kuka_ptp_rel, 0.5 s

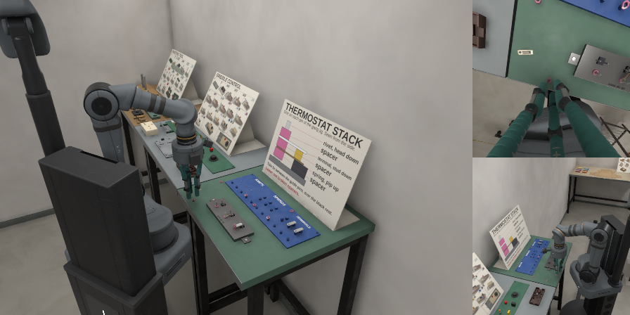R joints -68 110 -11 126 -22 77 89, 273 5 41, 0 -1 -100, 45 -89 1, 19. Torso joints 585. Base. Camera -506 -617 713, 76 43 -48, 49 -87 -1

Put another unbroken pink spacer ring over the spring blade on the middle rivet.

PTP_REL {A1 -0.14, A2 -0.56, A3 0.69, A4 0.53, A5 0.27, A6 -0.98, A7 -0.47}
